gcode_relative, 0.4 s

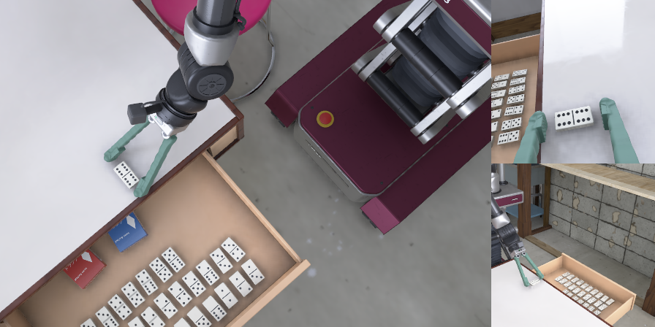R 726 -199 755, 77 0 -64, 0 -100 0, 68. Camera 667 59 1674, -12 -14 -98, -76 65 0

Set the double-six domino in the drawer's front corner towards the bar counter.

G91 G1 X-1.4 Y-0.1 Z0.8
